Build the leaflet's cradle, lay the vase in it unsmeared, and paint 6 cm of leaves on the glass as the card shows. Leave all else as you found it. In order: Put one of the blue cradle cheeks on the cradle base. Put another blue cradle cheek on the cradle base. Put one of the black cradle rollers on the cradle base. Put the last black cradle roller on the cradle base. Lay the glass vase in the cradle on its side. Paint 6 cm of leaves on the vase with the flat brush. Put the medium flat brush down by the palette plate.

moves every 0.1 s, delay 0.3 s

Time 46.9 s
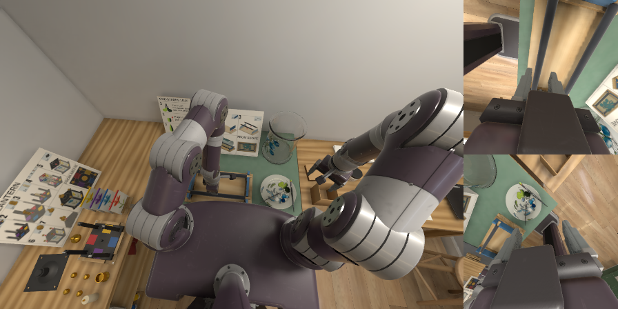C560 R589664315503600505573501431085e568546284 L478713321501600499506501600036e481587336 E506560

R489505529514491493500 L462499504500481500500
R487505529515491493496e494508511 L462499502500481501500
R485504528515490493500e494508514 L462499499500481501500
R483504528515490494495 L462500496500481501500
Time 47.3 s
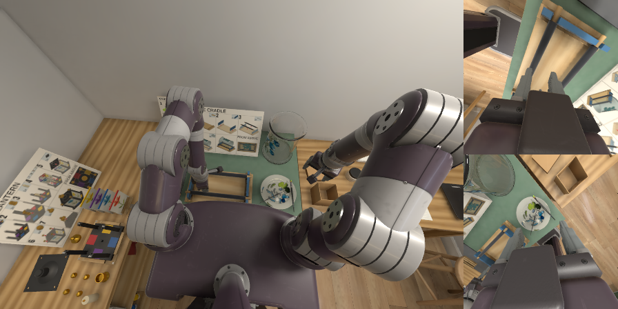C560 R586666327512597522581504442075e566548287 L463713325502600500479501598036e461587340 E506560

R481505527515490495500 L462500494500481501500
R479504525515490495495 L462499491500481501500
R476504522513488496500 L463499488500481501500
R473505521510486497496 L464499485500481501500
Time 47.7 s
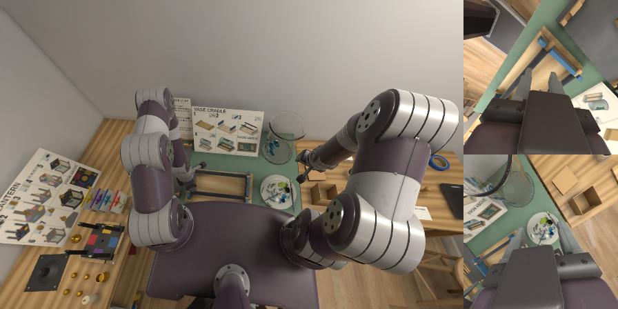C560 R580669339516588544589507455066e563553293 L447713324502600500452501588036e441588338 E506560

R473505522505485500500 L465499483500481501500
R476504524500483502495 L467499481500481501500
R481502533498482502500 L469499478500482501500
R485500541497483501495 L470499476500482501500
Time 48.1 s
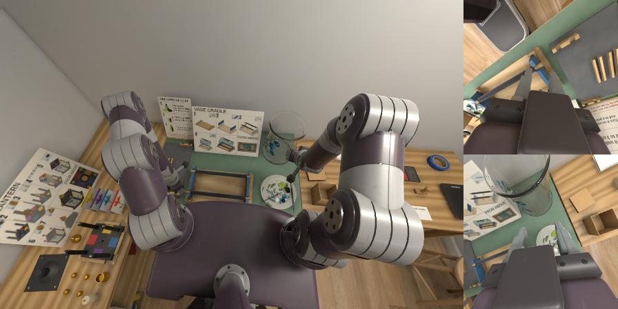C560 R569672349511579560596508473057e560559299 L431713319502600501430501571036e422587331 E506560

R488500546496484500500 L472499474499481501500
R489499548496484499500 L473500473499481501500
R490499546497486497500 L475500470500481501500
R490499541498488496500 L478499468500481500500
